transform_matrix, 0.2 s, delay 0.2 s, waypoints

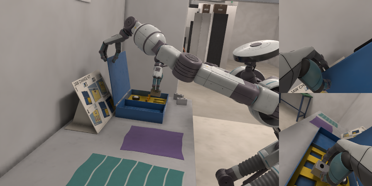R 631 -447 118, 2 3 -100, 30 95 4, 26, tips 21 34 153, 34 80 155, 9 80 155. L 962 -167 357, 9 -2 -100, -98 18 -9, 28, tips 21 -34 153, 34 -82 154, 9 -83 155. Base. Camera 795 1386 598, -2 -96 -27, -100 0 8
right matrix: -0.955 0.296 0.021 0.631 0.297 0.954 0.031 -0.447 -0.011 0.036 -0.999 0.118; gripper: 0.026; thumb: 0.021 0.034 0.153; index: 0.034 0.080 0.155; middle: 0.009 0.080 0.155
left matrix: -0.183 -0.979 0.090 0.962 -0.983 0.183 -0.017 -0.167 0.000 -0.092 -0.996 0.357; gripper: 0.028; thumb: 0.021 -0.034 0.153; index: 0.034 -0.082 0.154; middle: 0.009 -0.083 0.155
base: 0.000 0.000 0.000

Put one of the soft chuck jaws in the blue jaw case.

right matrix: -0.982 0.187 0.015 0.611 0.187 0.981 0.046 -0.405 -0.006 0.048 -0.999 0.094; gripper: 0.011; thumb: 0.026 0.065 0.143; index: 0.032 0.063 0.150; middle: 0.008 0.066 0.149
left matrix: -0.183 -0.979 0.091 0.961 -0.983 0.182 -0.017 -0.165 0.000 -0.093 -0.996 0.357; index: 0.034 -0.082 0.155; middle: 0.009 -0.082 0.155
